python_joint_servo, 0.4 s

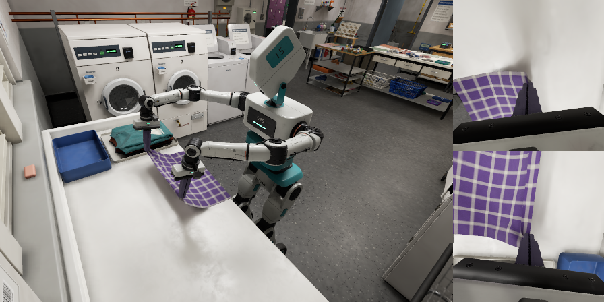R joints 96 43 -92 56 -82 83 -78, 629 -355 973, 17 14 -98, 99 0 17, 2. L joints 103 13 -105 59 -75 74 131, 624 60 973, 17 -14 -98, 98 -4 18, 3. Torso joints 352. Base. Camera 934 754 1731, -50 -65 -57, -81 58 6
right.servo_j([1.677, 0.750, -1.602, 0.976, -1.432, 1.451, -1.360])
right.gripper.move(0.002)
left.servo_j([1.792, 0.220, -1.829, 1.028, -1.303, 1.285, 2.292])
left.gripper.move(0.003)
torso.move(0.352)
base.move(0.000, 0.000, 0.000)

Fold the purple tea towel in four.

right.servo_j([1.680, 0.725, -1.595, 0.932, -1.445, 1.429, -1.381])
right.gripper.move(0.001)
left.servo_j([1.790, 0.198, -1.827, 0.975, -1.316, 1.275, 2.262])
left.gripper.move(0.004)
